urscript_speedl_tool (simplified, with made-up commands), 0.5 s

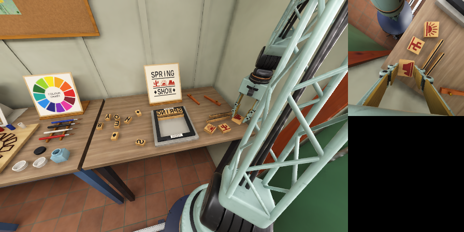R 412 499 536, 1 100 1, -64 0 77, 55. Base. Head -29 43. Camera 584, 0 68 73, 100 0 0

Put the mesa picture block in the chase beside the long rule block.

speedl(in_tool([0.095, 0.076, -0.044, 0.00, 0.00, -0.72]), a=5)
rq_move(187)
set_base([0.000, 0.000, 0.000])
set_head([0.00, 0.00])
